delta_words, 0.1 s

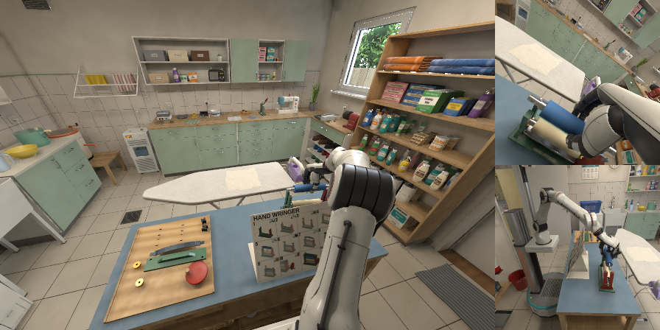R 356 605 737, -1 100 -1, -13 0 99, 38, tips 22 38 177, 34 96 178, 9 97 178, -14 61 79, -31 60 72. Base. Camera 816, 0 53 85, 100 0 0

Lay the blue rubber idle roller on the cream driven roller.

R right 7 down 13 away 3 tipaway 0 close 15t503534489i498483495m498483494r500500500l501500500 B500500500
